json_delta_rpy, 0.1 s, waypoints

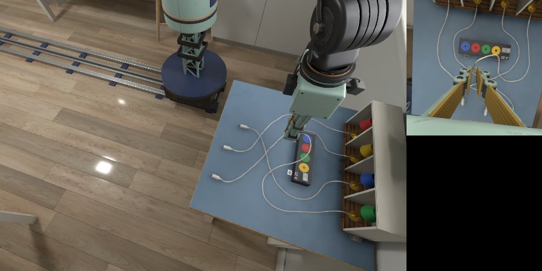R 586 -681 97, 12 0 -99, 0 -100 0, 11. Base. Camera 431 -1031 629, -15 43 -89, 95 32 0

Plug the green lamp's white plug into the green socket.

{"arm": {"position": {"x": 22.9, "y": -16.9, "z": 4.5}, "rotation": {"roll": 0.3, "pitch": -12.9, "yaw": 0.0}, "grip": 0.00}, "base": {"forward": 0.2, "left": 0.0, "turn_left": 0.0}}
